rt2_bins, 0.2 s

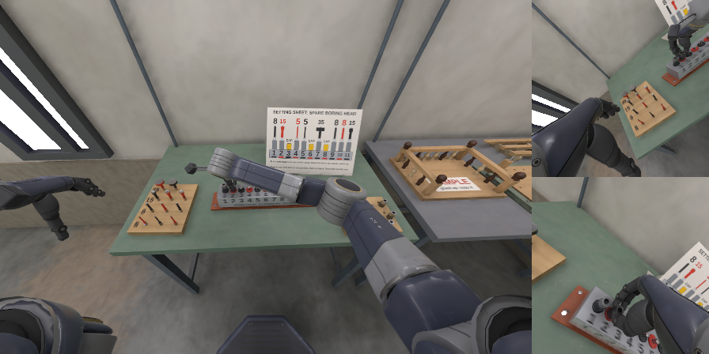R 567 129 106, 0 0 -100, 100 4 0, 9, tips 14 33 124, 24 57 125, 6 58 123, -10 43 56, -22 42 51. L 348 438 254, 0 0 -100, -100 0 0, 96, tips 15 12 123, 21 -106 124, 4 -106 125, -13 -107 122, -28 -104 102. Base. Head 0 46. Camera 111 1 616, 70 0 -72, 0 -100 0

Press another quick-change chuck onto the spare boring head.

0 129 128 136 128 128 128 225 128 121 130 128 131 128 128 131 128 128 128 128 128 128 128 129 128 128 128 128 128 0 128 128 128 128 128 128 128 128 128 128 128 128 128 128 128 128 128 128 128 128
